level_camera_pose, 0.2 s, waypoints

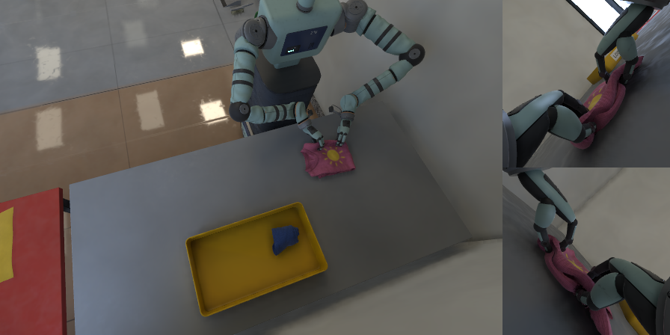R 361 976 525, 31 85 -42, 51 -52 -69, 5, tips 15 35 103, 18 53 105, 3 52 104. L 461 977 548, -11 86 -50, 17 51 84, 3, tips 14 -35 102, 17 -51 104, 4 -51 104. Base. Camera 998, 4 92 39, 100 -4 0
R590744381531585458551448431005t500500500i500500500m500500500 L615744387489586450517551584003t500500500i500500500m500500500 B500500500

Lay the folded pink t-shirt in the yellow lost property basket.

R590741381531586458551448431000t500514494i499487496m500494498 L615741386489586450517551584000t501488495i499511496m500505498
